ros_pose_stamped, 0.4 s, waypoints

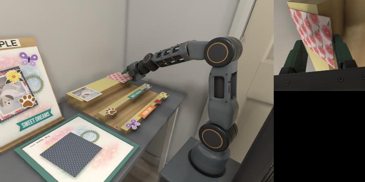R 595 -21 71, 76 12 -64, -63 -10 -77, 50. Base. Camera 6 596 416, 57 -69 -45, -74 -66 8
pose: {position: {x: 0.5947, y: -0.0210, z: 0.0707}, orientation: {x: -0.689, y: 0.588, z: -0.276, w: 0.322}}
gripper: {position: 0.0496}
base: {forward: 0.0000, left: 0.0000, turn_left: 0.000}

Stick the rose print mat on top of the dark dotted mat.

pose: {position: {x: 0.5938, y: -0.0207, z: 0.0815}, orientation: {x: -0.689, y: 0.587, z: -0.277, w: 0.323}}
gripper: {position: 0.0117}
